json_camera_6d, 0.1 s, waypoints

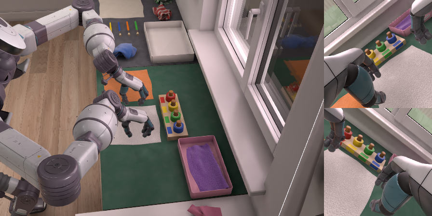R -110 108 1631, -2 72 69, 97 -15 17, 42, tips 21 27 153, 30 89 155, 6 89 154. L -137 -31 1772, -1 72 69, -100 0 -2, 42, tips 21 -27 154, 30 -89 154, 6 -89 154. Base. Camera 1287, 4 -72 -69
{"right": {"position": [-0.110, 0.108, 1.631], "rotation": [-0.226, -0.679, 0.699, 0.974, -0.145, 0.173], "gripper": 0.042, "thumb": [0.021, 0.027, 0.153], "index": [0.030, 0.089, 0.155], "middle": [0.006, 0.089, 0.154]}, "left": {"position": [-0.137, -0.031, 1.772], "rotation": [0.017, 0.693, -0.721, -1.000, 0.004, -0.020], "gripper": 0.042, "thumb": [0.021, -0.027, 0.154], "index": [0.030, -0.089, 0.154], "middle": [0.006, -0.089, 0.154]}, "base": [0.000, 0.000, 0.000]}

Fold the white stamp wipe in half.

{"right": {"position": [-0.124, 0.113, 1.663], "rotation": [-0.227, -0.680, 0.698, 0.974, -0.153, 0.168], "gripper": 0.042, "thumb": [0.021, 0.027, 0.153], "index": [0.030, 0.089, 0.155], "middle": [0.006, 0.090, 0.154]}, "left": {"position": [-0.150, -0.027, 1.805], "rotation": [0.025, 0.691, -0.723, -1.000, 0.019, -0.016], "gripper": 0.042, "thumb": [0.022, -0.027, 0.154], "index": [0.030, -0.089, 0.154], "middle": [0.006, -0.089, 0.154]}, "base": [0.001, 0.000, 0.000]}
